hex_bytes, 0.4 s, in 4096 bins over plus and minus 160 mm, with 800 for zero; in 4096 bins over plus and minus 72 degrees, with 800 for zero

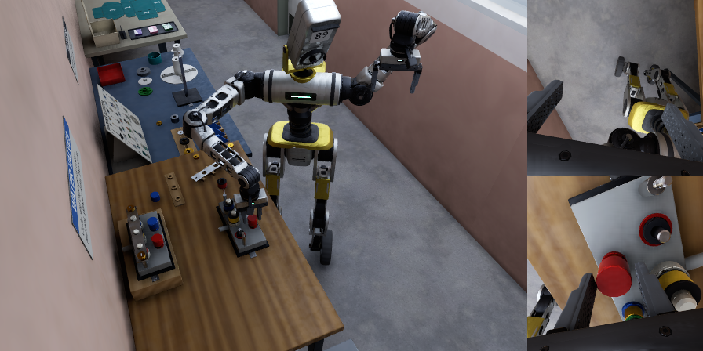R -72 1159 968, 1 100 0, -96 1 -26, 44. L 389 716 1122, 0 100 0, -99 0 14, 110. Base. Camera 2097, -2 70 72, 100 3 0

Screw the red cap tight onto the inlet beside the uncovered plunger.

7FE8028067F87FF7F4B97800800800800800800000800800800
